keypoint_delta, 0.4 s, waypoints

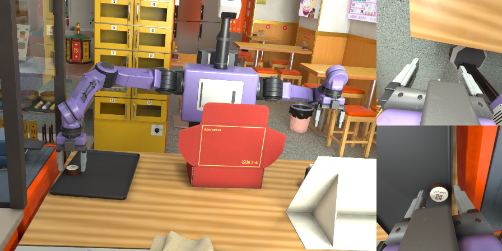R -367 618 1265, 0 100 0, -100 0 -9, 68. L 641 485 1590, 1 100 0, -100 1 -4, 94. Base. Camera 650, 3 32 95, 100 -8 0

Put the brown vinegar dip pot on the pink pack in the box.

R500504500501501500501501500 L500500500 B500500500
